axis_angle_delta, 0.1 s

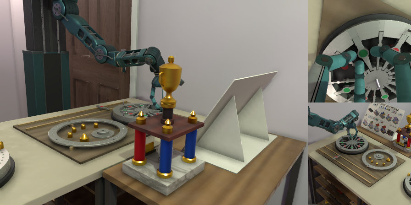R 640 107 60, 4 -5 -100, -20 -98 4, 23, tips 0 -16 152, 27 16 154, -11 6 153. Base. Camera 1260 -828 353, -56 79 -24, 81 59 5

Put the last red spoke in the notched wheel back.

position: -2.0 -0.8 2.7; rotation: 0.00 -0.01 -1.00 4.6; thumb: 0.0 0.0 0.0; index: 0.1 0.0 0.0; middle: 0.0 0.0 0.0
base: 0.0 0.0 0.0
